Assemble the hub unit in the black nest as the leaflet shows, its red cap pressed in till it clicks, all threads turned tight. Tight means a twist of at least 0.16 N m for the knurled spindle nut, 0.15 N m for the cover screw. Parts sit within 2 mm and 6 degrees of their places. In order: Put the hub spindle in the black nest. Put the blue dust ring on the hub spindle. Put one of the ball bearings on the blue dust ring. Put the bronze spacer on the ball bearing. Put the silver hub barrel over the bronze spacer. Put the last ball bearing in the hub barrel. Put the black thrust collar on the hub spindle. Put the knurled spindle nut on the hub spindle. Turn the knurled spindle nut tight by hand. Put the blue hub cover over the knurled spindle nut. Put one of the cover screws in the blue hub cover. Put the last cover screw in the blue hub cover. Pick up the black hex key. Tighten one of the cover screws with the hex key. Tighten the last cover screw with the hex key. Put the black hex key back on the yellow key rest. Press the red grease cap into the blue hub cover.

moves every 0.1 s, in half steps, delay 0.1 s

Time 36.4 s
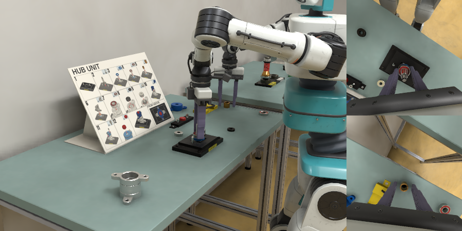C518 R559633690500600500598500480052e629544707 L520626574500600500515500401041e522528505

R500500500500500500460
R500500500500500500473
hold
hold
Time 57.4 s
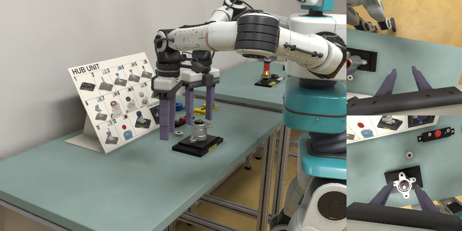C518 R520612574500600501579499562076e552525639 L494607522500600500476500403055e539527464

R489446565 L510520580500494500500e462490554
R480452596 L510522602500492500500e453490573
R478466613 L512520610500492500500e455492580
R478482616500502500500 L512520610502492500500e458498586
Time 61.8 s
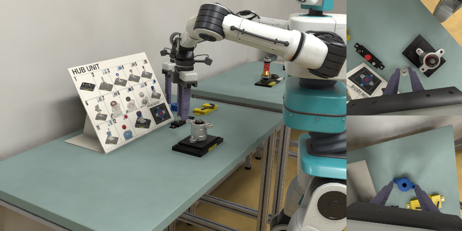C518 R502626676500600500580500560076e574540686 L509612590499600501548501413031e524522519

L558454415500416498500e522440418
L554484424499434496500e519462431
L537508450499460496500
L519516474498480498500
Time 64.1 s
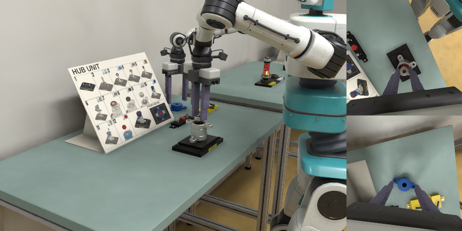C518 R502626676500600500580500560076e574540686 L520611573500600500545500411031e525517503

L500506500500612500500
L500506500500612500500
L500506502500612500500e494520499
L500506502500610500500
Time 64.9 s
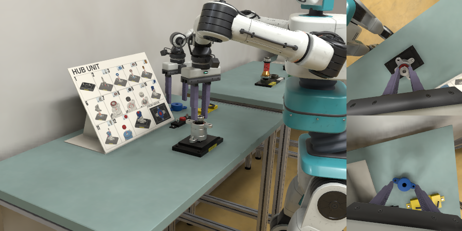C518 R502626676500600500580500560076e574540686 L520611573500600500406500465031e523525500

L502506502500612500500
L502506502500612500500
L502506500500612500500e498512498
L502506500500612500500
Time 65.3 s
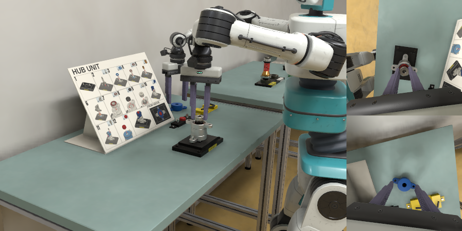C518 R502626676500600500580500560076e574540686 L520611573500600500411500546031e522528500

L502506500500612500500
L502506500500610500500e498512498
L502506500500610500500
L502506500500612500500
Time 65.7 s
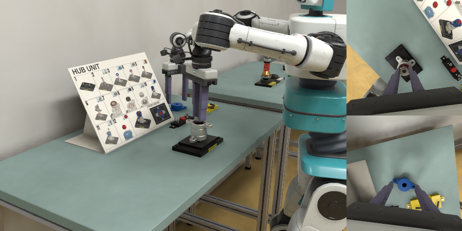C518 R502626676500600500580500560076e574540686 L520611573500600500475500597031e522530500

L502506500500612500500e498510500
L502506500500612500500
L502506500500612500500
L500506500500612500500e499508496
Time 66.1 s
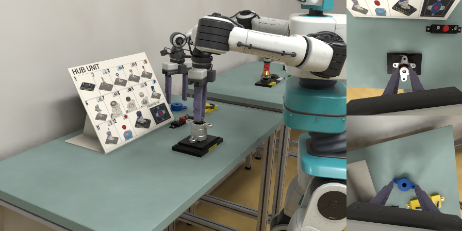C518 R502626676500600500580500560076e574540686 L520611573499600500556500583031e522533499

L500506500500612500500
L500506500500604500500
L500506500500564500500
L500506500500524500500
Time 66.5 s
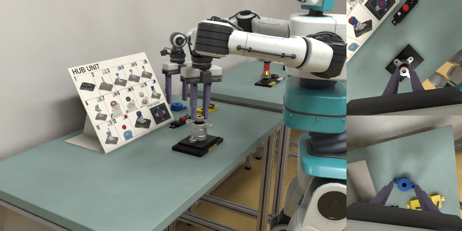C518 R502626676500600500580500560076e574540686 L520611573500600500596500529031e521534499

hold
hold
L500506500500500500510
L500506500500492500508
L500506500500452500500e501492504
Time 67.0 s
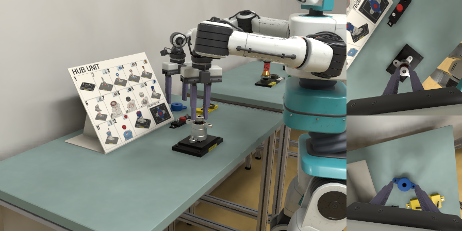C518 R502626676500600500580500560076e574540686 L520611573500600500596500527031e521535499

L500504500500408500500
L500504500500388500500
L500502500500384500500e501490504
L502500500500384500500
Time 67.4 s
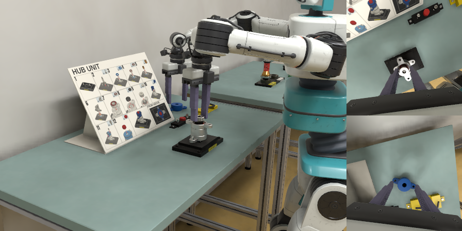C518 R502626676500600500580500560076e574540686 L520611573500600500557500582039e522533499

L500498500500384500500e502486502
L500498500500384500500
L500498500500386500500
L500500500500386500500e502486502
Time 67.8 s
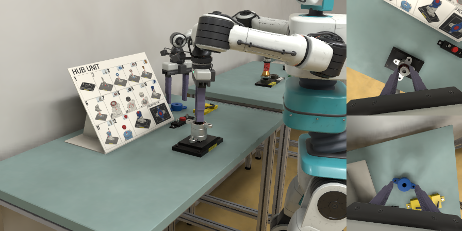C518 R502626676500600500580500560076e574540686 L520611573500600500473500596039e522531500

L500500500500384500500
L500498500500384500500
L500498500500386500500e504484499
L500500500500386500500
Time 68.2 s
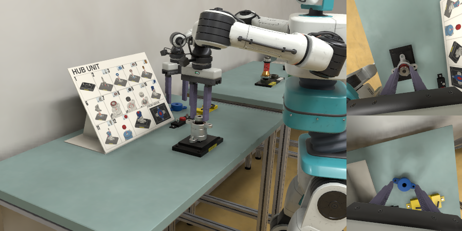C518 R502626676500600500580500560076e574540686 L520611573500600500409500540039e523527500

L500500500500384500500e503486505
L500500500500384500500
L500500500500386500500e505482503
L500500500500386500500
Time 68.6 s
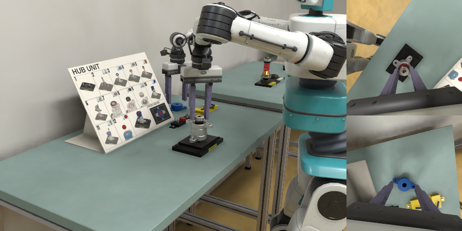C518 R502626676500600500580500560076e574540686 L520611573500600500411500455039e523524501

L500500500500384500500e505482505
L500500500502384500500
L500500500500386500500e505482505
L500500500500386500500
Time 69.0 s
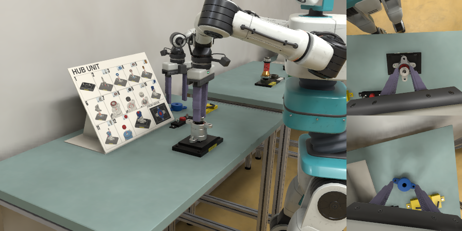C518 R502626676500600500580500560076e574540686 L520611573500600500478500403039e525520502

L500500500500384500500e507476507
L500500500502384500500
L500500500500386500500
L502500500500386500500e508478509
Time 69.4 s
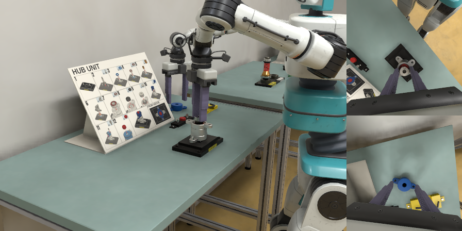C518 R502626676500600500580500560076e574540686 L520611573500600500561500421039e526516504

L500500500500394500500
L500500500502434500500
L498500500500476500500
L500500500500496500500
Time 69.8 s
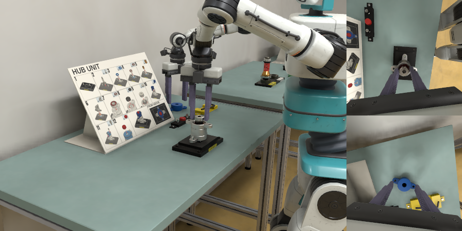C518 R502626676500600500580500560076e574540686 L520611573500600500596500471039e527513505

hold
L500500500500502500461
hold
L500500500500510500500
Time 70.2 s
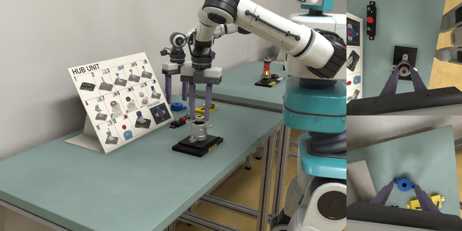C518 R502626676500600500580500560076e574540686 L520611573500600500596500471039e527513505

L500500500500550500500e499504496
L500500500500590500500
L500500500500610500500
L500500500500614500500e492522489
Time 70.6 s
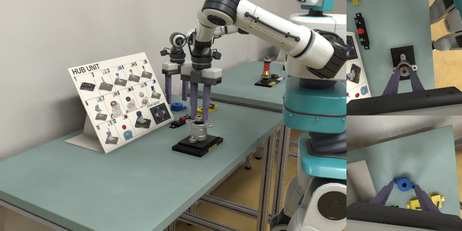C518 R502626676500600500580500560076e574540686 L520611573500600500572500431031e526517504

L500500500500616500500
L500500500500616500500e495516493
L500500500500614500500
L500500500500614500500
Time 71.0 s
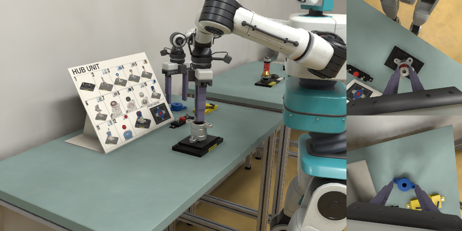C518 R502626676500600500580500560076e574540686 L520611573500600500492500400031e524521502

L500500500500616500500e495516495
L500500500500616500500
L500500500500614500500
L500500500500614500500e497514496
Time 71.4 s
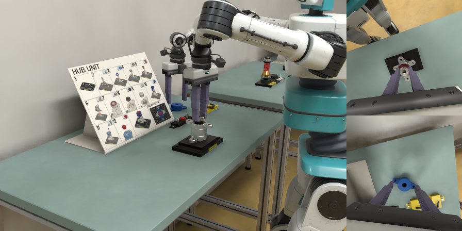C518 R502626676500600500580500560076e574540686 L520611573500600500418500442031e523525501

L500500500500616500500
L500500502500616500500e497512496
L500500502500616500500
L500500502500616500500
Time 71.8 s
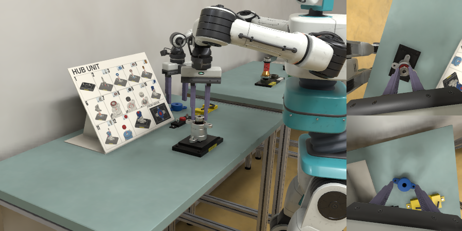C518 R502626676500600500580500560076e574540686 L520611573500600500403500526031e522528500

L500500500500614500500e498512498
L500500500500614500500
R500500500 L502500500500616500500e499508494
L502500500500616500500
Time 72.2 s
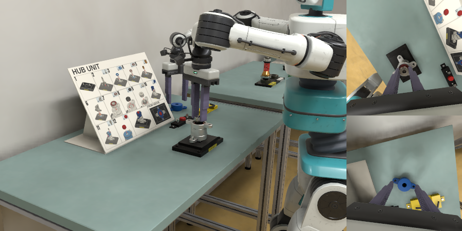C518 R502626676500600500580500560076e574540686 L520611573500600500458500591031e522531499

L500500500500614500500e498510500
L500500500500614500500
L500500500500616500500e499506496
L502500500500616500500
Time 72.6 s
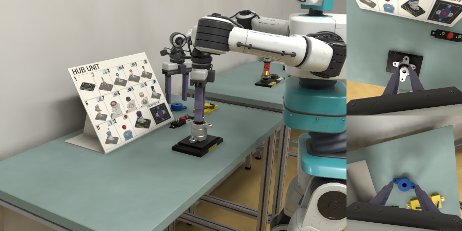C518 R502626676500600500580500560076e574540686 L520611573500600500543500590031e522533499

L500500500500616500500
L500500500500608500500e500504498
L500500500500566500500
L500500500500522500500
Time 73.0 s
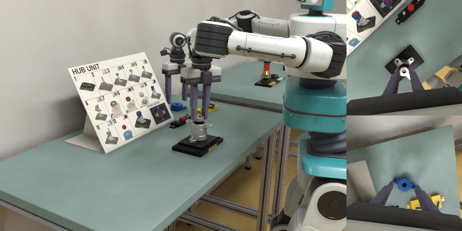C518 R502626676500600500580500560076e574540686 L520611573500600500595500531031e521534499

hold
hold
L500500500500500500510
L500500500500494500508
L500500500500452500500
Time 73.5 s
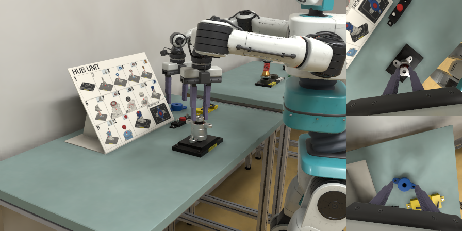C518 R502626676500600500580500560076e574540686 L520611574500600500596500527031e521534499

L500500500500406500500
L500500500500388500500e502490500
L500500500500386500500
L500500500500384500500
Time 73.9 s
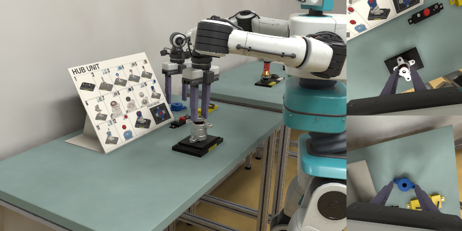C518 R502626676500600500580500560076e574540686 L520611573500600500557500582039e522533499

L500500500500384500500e502486500
L500500500500384500500
L500498500500386500500
L500500500500386500500e502488502
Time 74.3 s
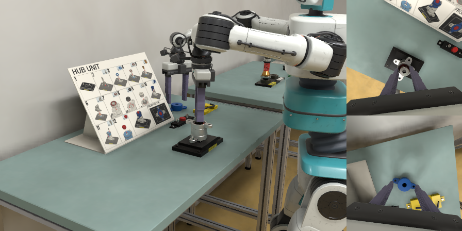C518 R502626676500600500580500560076e574540686 L520611573500600500473500596039e522531499

L500500500500384500500
L500500500500384500500
L500500500500386500500e503486504
L500500500500386500500
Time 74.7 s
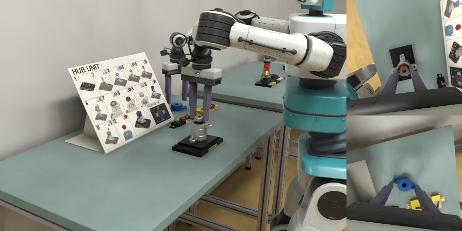C518 R502626676500600500580500560076e574540686 L520611573500600500408500540039e523528500

L500500500500384500500e503484505
L502500500500384498500
L500500500500386500500e503486505
L500500500500386500500
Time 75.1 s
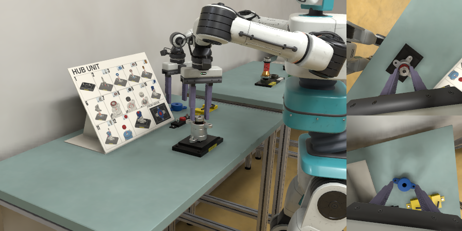C518 R502626676500600500580500560076e574540686 L520611573500600500411500455039e523525501

L500500500500384500500e505480505
L500500500500384500500
L500498500500386500500e505482505
L500500500502386500500
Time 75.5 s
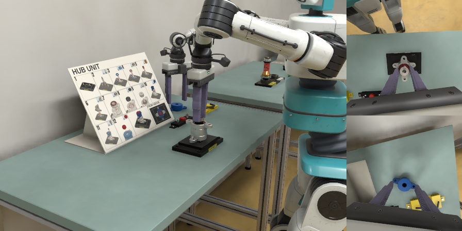C518 R502626676500600500580500560076e574540686 L520611573500600499478499403039e524521502

L500500500502384500500e507480505
L500500500500384500500
L500500500500386500500e508478509
L500500500502386500500
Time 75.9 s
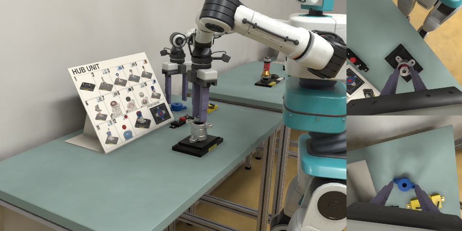C518 R502626676500600500580500560076e574540686 L520611573500600500561500421039e526516504

L500500500500394500500e508478509
L500500500500434500500
L500500500500476500500
hold
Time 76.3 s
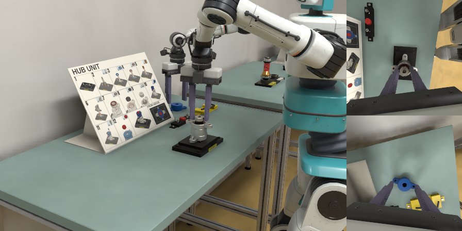C518 R502626676500600500580500560076e574540686 L520611573500600500596500471039e527513505

hold
L500498500500502500461
L500500500500510500500
L500500500500550500500
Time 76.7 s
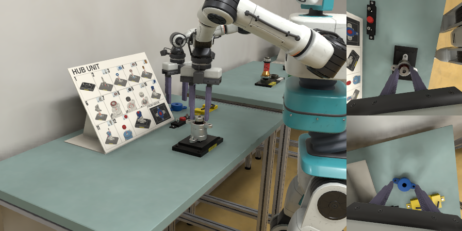C518 R502626676500600500580500560076e574540686 L520611573500600500596500471039e527514505

L500500500500592500500e494516491
L500500500500610500500
L500500500500614500500
L500500500500616500500e493520493
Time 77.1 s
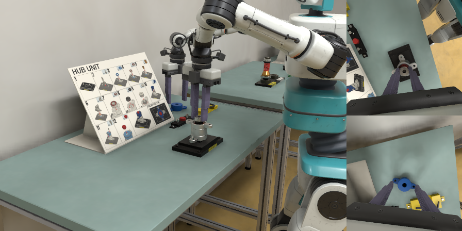C518 R502626676500600500580500560076e574540686 L520611573500600500555500417031e525518503

L500500500500616500500
L500500500500616500500
L500500500500614500500e495518497
L500500500500614500500
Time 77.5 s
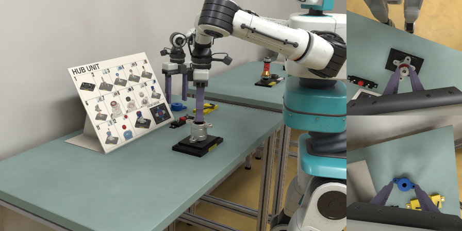C518 R502626676500600500580500560076e574540686 L520611573500600500471500404031e524523501

L500500500500616500500e498512498
L500500500500616500500
L500500500500616500500
L500500500500616500500e497512495
